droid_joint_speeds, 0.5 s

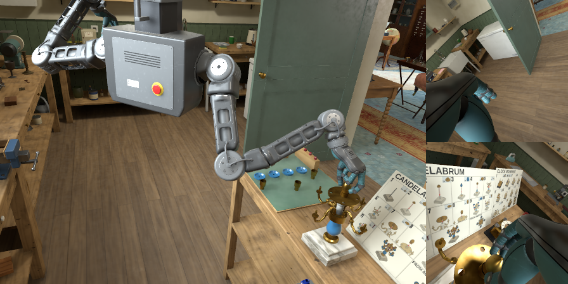R joints -31 15 80 120 7 -101 49, 21 -726 283, 0 0 -100, -44 -90 0, 27, tips 16 26 124, 25 68 125, 6 69 125, -10 43 56. L joints -35 69 84 124 90 -102 13, 325 501 572, 0 0 -100, -100 0 0, 96, tips 15 12 123, 21 -106 124, 4 -106 125, -13 -107 122. Torso joints 563. Base. Camera -964 -666 861, 81 36 -46, 43 -90 6

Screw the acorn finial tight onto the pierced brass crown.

[-0.42, -0.09, 0.30, -0.23, 1.51, 0.70, -1.78, 0.70, -0.002, -0.004, 0.000, -0.002, 0.001, 0.000, 0.000, 0.000, 0.000, 0.000, -0.004, 0.012, 0.00, 0.00, 0.00, 0.00, 0.00, 0.00, 0.00, 0.00, 0.000, 0.000, 0.000, 0.000, 0.000, 0.000, 0.000, 0.000, 0.000, 0.000, 0.000, 0.000, 0.000, 0.000, 0.000, 0.000]
